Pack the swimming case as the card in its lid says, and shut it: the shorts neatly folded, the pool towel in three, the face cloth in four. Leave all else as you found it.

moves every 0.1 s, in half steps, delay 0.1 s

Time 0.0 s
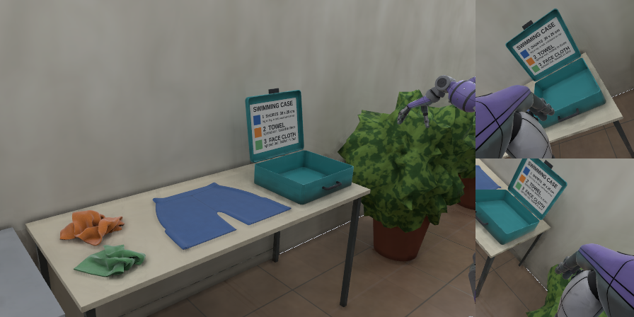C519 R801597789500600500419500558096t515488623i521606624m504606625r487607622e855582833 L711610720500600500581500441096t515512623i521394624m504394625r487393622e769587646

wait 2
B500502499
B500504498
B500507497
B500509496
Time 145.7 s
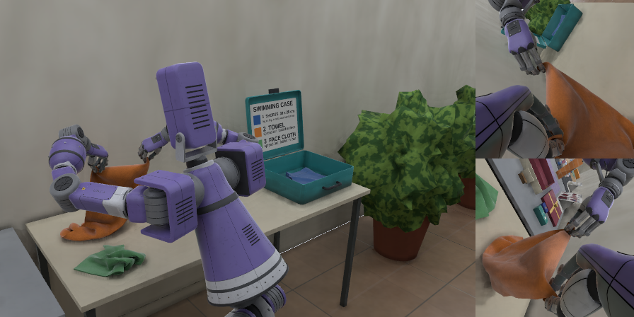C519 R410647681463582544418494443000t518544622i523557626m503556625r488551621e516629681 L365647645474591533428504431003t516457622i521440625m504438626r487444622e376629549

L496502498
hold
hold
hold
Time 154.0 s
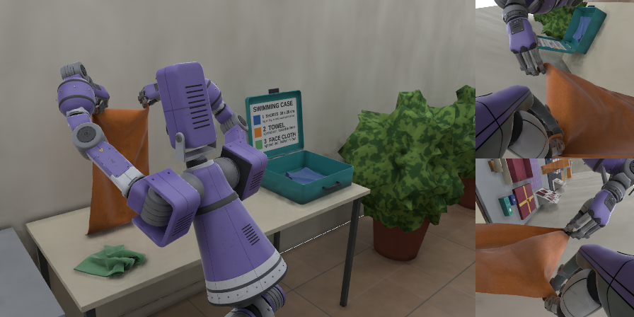C519 R411588685451564559419493441000t518544622i523557626m503556625r488551621e503609680 L368588651464582544427505432002t516457622i521440625m504440625r487446622e392592563

hold
hold
hold
hold
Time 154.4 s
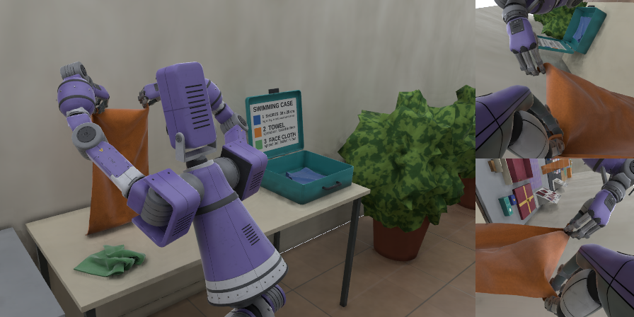C519 R411588685451564559419493441000t518544622i523557626m503556625r488551621e503609680 L368588651464582544427505432002t516457622i521440625m504440625r487446622e392592563

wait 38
R489490483502496501500 L494490477500494500500
R477482466504490502500 L490482454500490500500
R470478458504488502500 L485478441501488498500
R470478458504488502500e472482493 L485478441501488498500
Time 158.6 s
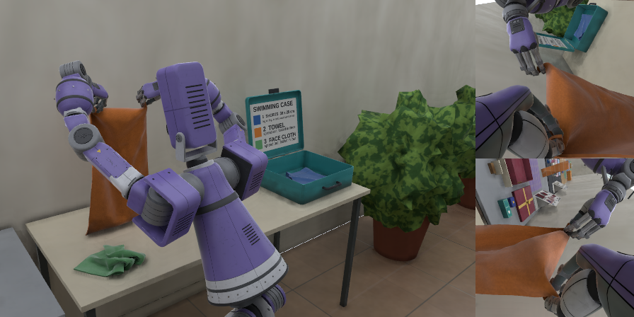C519 R409586682449564558421493439000t518544622i523557626m503556625r488551621e500608679 L367586646462582543430504429002t516457622i521440625m504440625r487446622e389592559

R472480459503486504500e477482493 L486478444500486500500
R473480461503486504500 L490478445500488500500
R471478460503488504500 L488478444500488500500
R470478458503488504500 L486478444500488500500
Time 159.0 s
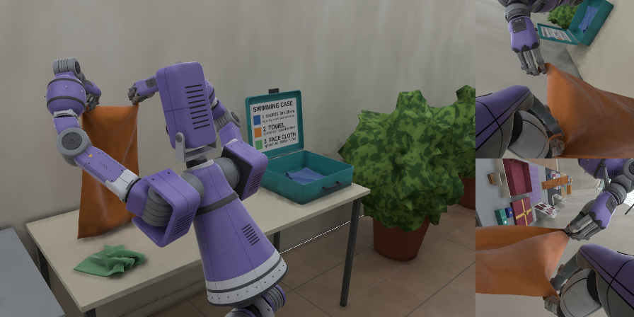C519 R402581673442561554428493431000t518544622i523557626m503556625r488551621e495604678 L365581634458582540437505423002t516457622i521440625m504440625r487446622e384592549

R471480460503488504500 L486478444500488500500e492488453
R473480461503488504500 L490478445500488500500e494488454
R473478461503488504500 L490478445500488500500
R474480462503488504500 L488480449498488499500
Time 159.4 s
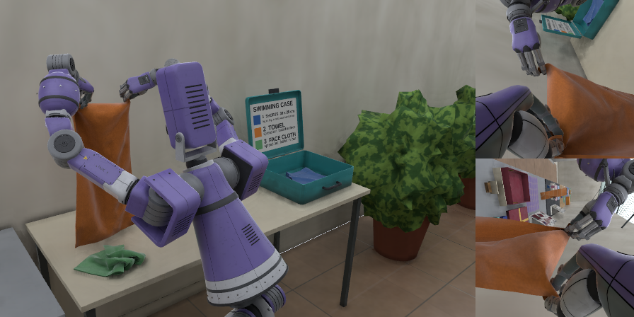C519 R395577664436559550434492425000t518544622i523557626m503556625r488551621e488601675 L362577622455582536444505418001t516457622i521440625m504440625r487446622e382591540

R483488476502492501500 L492486467498492499500
hold
R499500502
hold
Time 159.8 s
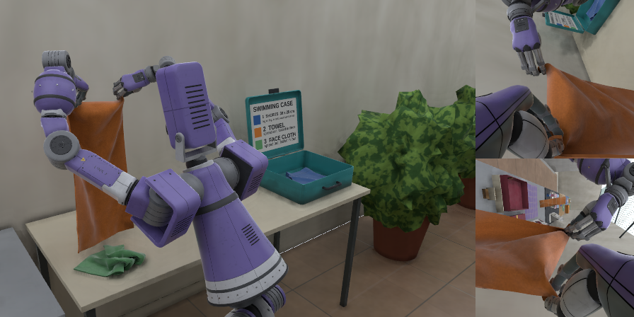C519 R391574659433558547439493421000t518545622i523557626m503556625r488551621e483599673 L360574614453582533448505415001t516457622i521440625m504440625r487446622e382590535

hold
hold
B500499499
L500500500 B501496498
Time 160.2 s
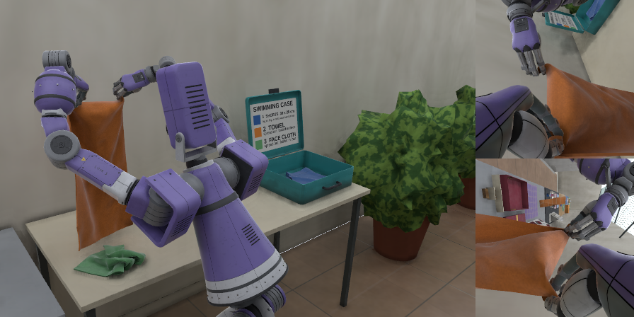C519 R391574659433558547439493421000t518545622i523557626m503556625r488551621e483599673 L360574615453582533448505415001t516457622i521440625m504440625r487446622e382590535

B503491496
B504487494
B505483492
B506480490
